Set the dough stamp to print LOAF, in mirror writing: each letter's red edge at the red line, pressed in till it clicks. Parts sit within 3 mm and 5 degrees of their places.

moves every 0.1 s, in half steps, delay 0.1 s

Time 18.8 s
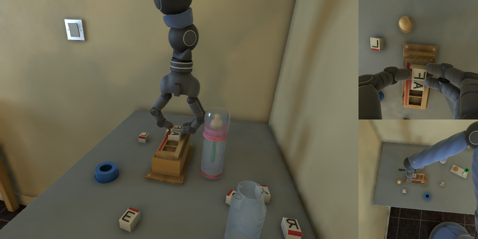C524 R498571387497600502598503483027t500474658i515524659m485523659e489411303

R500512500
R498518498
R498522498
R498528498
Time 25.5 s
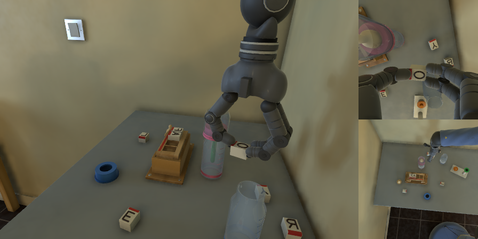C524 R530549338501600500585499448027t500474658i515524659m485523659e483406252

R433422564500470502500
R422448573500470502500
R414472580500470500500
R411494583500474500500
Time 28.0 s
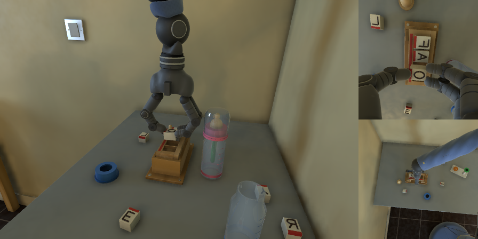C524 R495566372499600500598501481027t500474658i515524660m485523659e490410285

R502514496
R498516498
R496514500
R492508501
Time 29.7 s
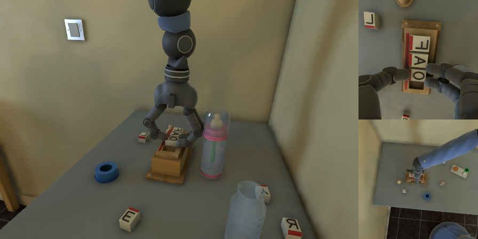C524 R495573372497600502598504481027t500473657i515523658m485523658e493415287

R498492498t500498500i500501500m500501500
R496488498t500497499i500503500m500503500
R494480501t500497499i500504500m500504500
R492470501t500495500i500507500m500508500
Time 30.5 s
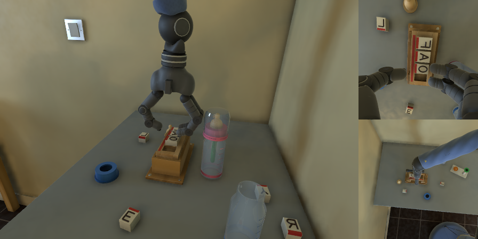C524 R492562374497600502597504478043t500466658i515532660m485532659e490409284

R475470531496550498500
R474480533496570500500
R468490538496580500500
R463500544498580500500
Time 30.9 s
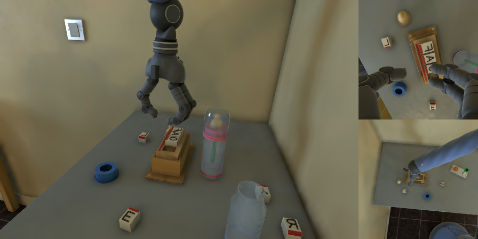C524 R487558381497600501577502436044t500466658i515533660m485533660e489409290

R457510551498580498500
R454520556498582498500
R450532560498582498500
R449542562498582500500
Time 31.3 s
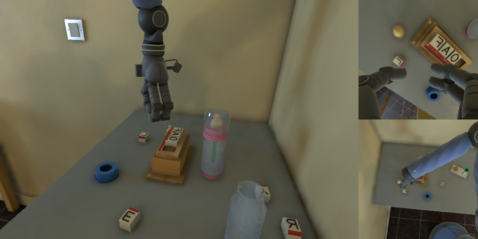C524 R478563393499600500528500404044t500466658i515533660m485533660e490412304

R454554556500578500500e514550575
R463562544500572498500e518556566
R477562527500550498500
R487554512502524500500
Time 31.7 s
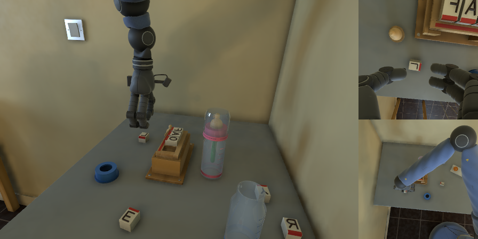C524 R470576403500600499479499402044t500466658i515533660m485533660e492421320

R494530501502508500500
R496508498
hold
hold
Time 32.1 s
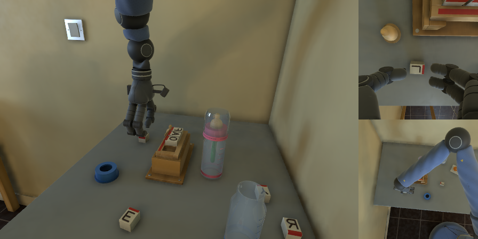C524 R469580403500600500475500403044t500466658i515533660m485533660e492424322

hold
hold
R498512500
R498528500
R498532502
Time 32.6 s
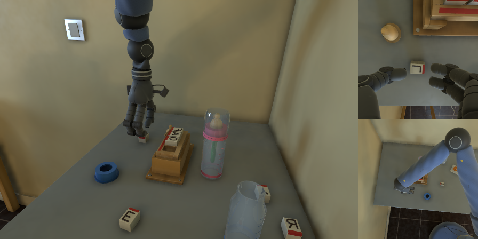C524 R469582404500600500475500403044t500466658i515533660m485533660e493426324

R500522502
R498510500
hold
hold
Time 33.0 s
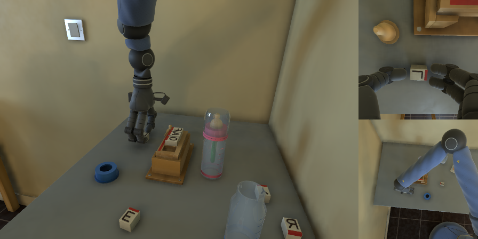C524 R470587404500600500475500403044t500466658i515533660m485533660e493428326

hold
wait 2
Rt500506500i500495500m500495500
hold
hold
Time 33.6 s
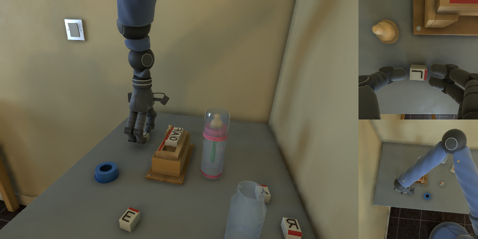C524 R469587404500600500475500403040t500469658i515531660m485531660e493428326

Rt500503500i500495500m500495500
Rt500502500i500495500m500495500
Rt500502500
Rt500498500i500501500m500501500
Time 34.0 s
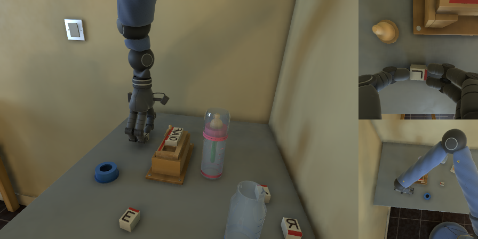C524 R469587404500600500475500403031t500472659i515525660m485526660e493428325

Rt500506497i500495498m500495498
Rt500515492i500488494m500488494
Rt500520489i500483492m500483492
R500482498502504498500
R501456494502512498500t500520490i500483493m500483493
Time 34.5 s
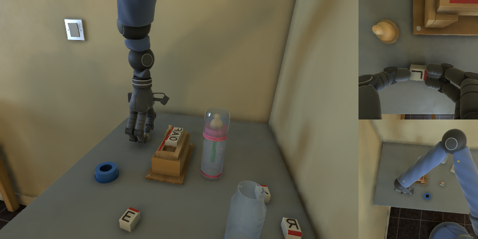C524 R470587404500600500475500403027t500474657i515524659m485524659e493427325

R509430477500532500500
R523418453500556500500
R537420431500572500500t500520489i500483492
R545428416498576500500e524506373
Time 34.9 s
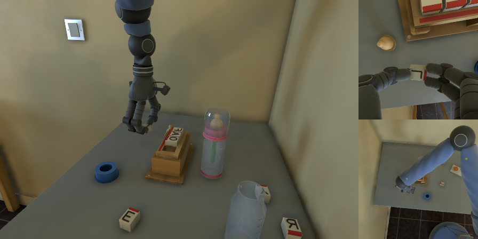C524 R472575399500600501453501411027t500474658i515524659m485523659e494423313

R548440412498576500500
R550448410498578498500
R546460412498578498500
R543470419496580500500
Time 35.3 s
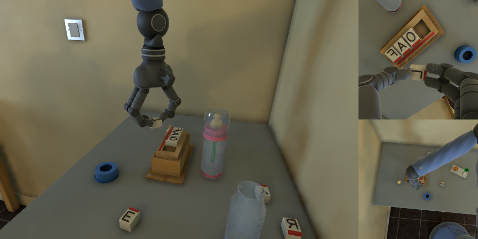C524 R484561379501600502410501456027t500474658i515524659m485523659e500427277

R537488431496576500500
R526506449496572498500
R516522466498558498500e513542468
R506538481498534498500e513536492
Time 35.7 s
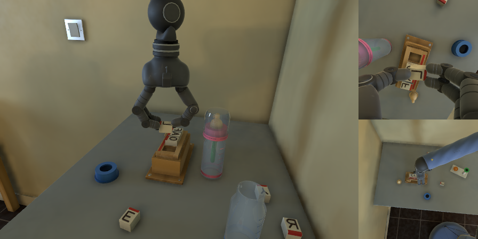C524 R492560366500600501400500510027t500474658i515524659m485523659e502436264

R499534494498514498500e511524507
R498516498e507514505
Re504510498
hold
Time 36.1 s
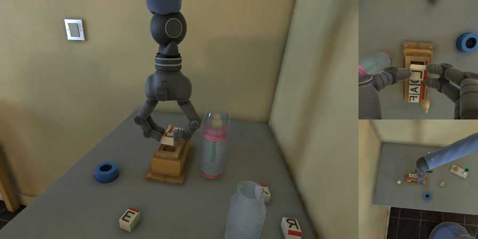C524 R493566365501600500402501520027t500474658i515524659m485523659e503439265

hold
hold
hold
R496498500
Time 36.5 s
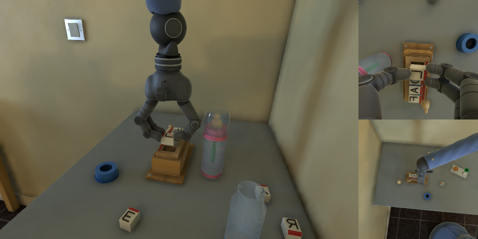C524 R493566364501600500402501520027t500474658i515524659m485523659e503439265

hold
hold
hold
R498506498502500498500
R496516498502498496500
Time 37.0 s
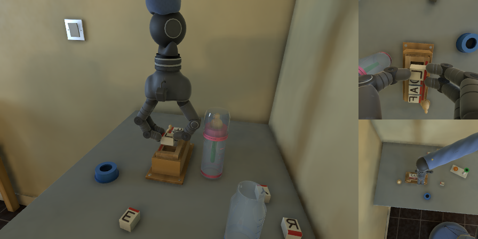C524 R492566365501600500402501520027t500474658i515524659m485523659e504439265

R496518498500498496500
R498514500
R502508500
R506506497
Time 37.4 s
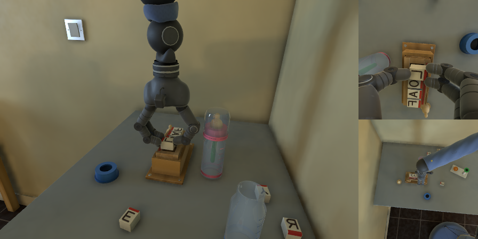C524 R492570365503600500402503519027t500474658i515524659m485523659e504440267

R504504498
R498508498
R496512498
R496516498
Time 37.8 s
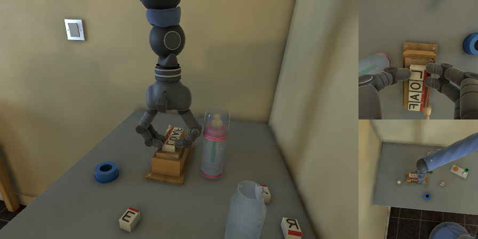C524 R493572364503600500402503519027t500474658i515524659m485523659e504441267

R496522498
R498528498
R498528498
R498526498
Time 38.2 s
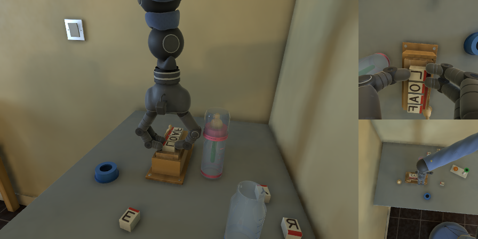C524 R493573365504600501402503519027t500473657i515523658m485523658e505441267

hold
hold
R498508498t500511496i500491498m500491498
R498494498t500500501i500499500m500499500
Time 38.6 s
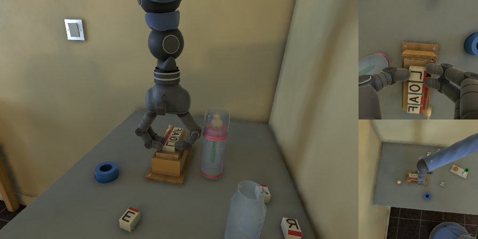C524 R493573365504600501402503519027t500473656i515523657m485523658e505441267

R498490498t500498500i500501500m500501500
R498488498t500497500i500502500m500502500
R494480501t500496500i500503499m500503499
R492470501t500493502i500509501m500509501
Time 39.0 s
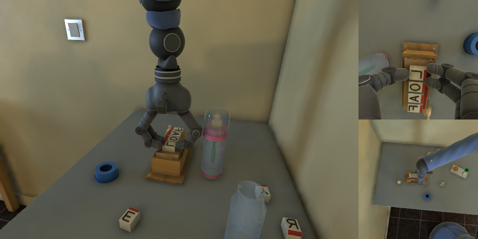C524 R493572365503600500402503519032t500471657i515525658m485525658e504440267

R486460502t500491509i500518515m500518515
R480452502t500482518i500522520m500522520
R472434505t500484516
R468420506i500508507m500508507
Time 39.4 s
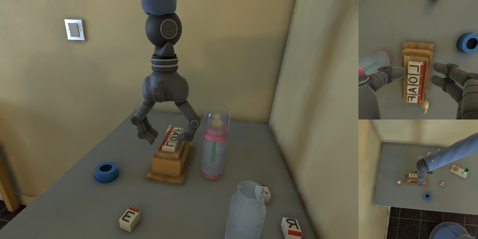C524 R491565365503600501402503519060t500460667i515542672m485542672e503437265

R466410506t500496503e473442497
R470410505i500501500e464424498
R474418505
R480432502
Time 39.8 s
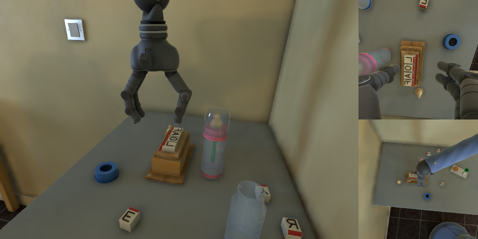C524 R484545366504600501402504519080t500448677i515550678m485551678e495421264

R486450502
R492466501t500499500
R494480501
hold
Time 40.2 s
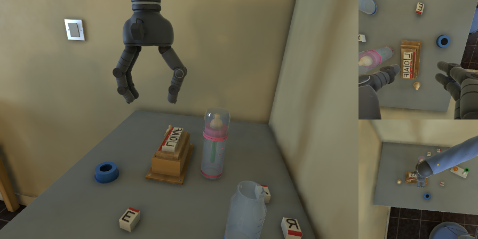C524 R482536367503600501402503519080t500448676i515551678m485551678e493417263

hold
hold
hold
hold
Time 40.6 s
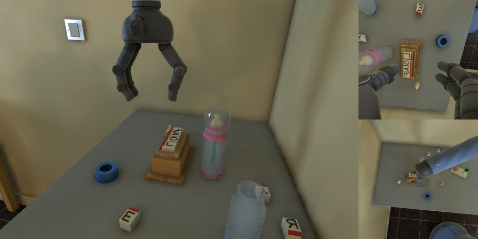C524 R482535367503600500402503519080t500448676i515551678m485551678e493417263

hold
hold
hold
hold
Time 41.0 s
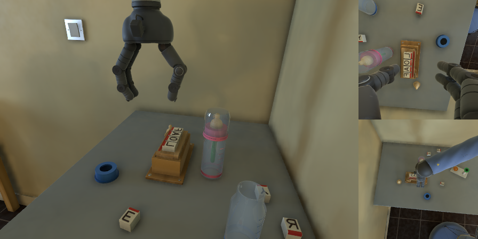C524 R482535367503600500402503519080t500448676i515551678m485551678e493417263

done
